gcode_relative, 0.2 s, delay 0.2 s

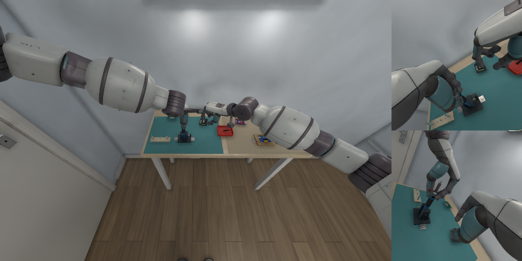R 743 -67 909, 22 26 -94, 60 72 35, 11, tips 21 36 153, 23 80 155, 9 54 93. L 703 67 916, -2 1 -100, -100 -5 2, 12, tips 23 -39 153, 34 -68 154, 9 -75 154. Base. Head 0 49. Camera 192 -1 1443, 66 0 -75, 0 -100 0

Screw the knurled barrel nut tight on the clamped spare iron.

T1 G91 G1 X0.0 Y0.0 Z0.0 A0.0 B0.0 C0.0 S11.3
T2 G91 G1 X-1.3 Y-0.7 Z-0.9 A-0.3 B0.3 C-17.0 S0.0
